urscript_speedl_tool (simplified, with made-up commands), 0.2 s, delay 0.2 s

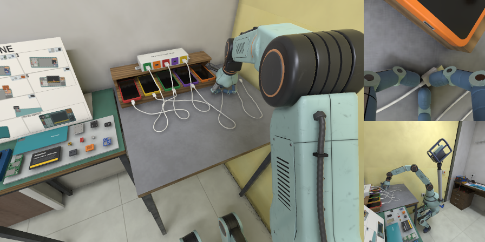R 191 462 638, 1 93 37, 88 -19 44, 15, tips 0 -15 133, 14 8 133, -14 8 133. Base. Head -22 47. Camera 466, 0 73 68, 100 0 0

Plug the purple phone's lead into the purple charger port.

speedl(in_tool([-0.002, -0.003, 0.009, 0.00, 0.00, 0.00]), a=5)
rq_move(245)
set_thumb([0.000, -0.011, 0.002])
set_index([-0.010, 0.000, -0.001])
set_middle([-0.006, 0.005, -0.003])
set_base([0.000, 0.000, 0.00])
set_head([0.00, 0.00])
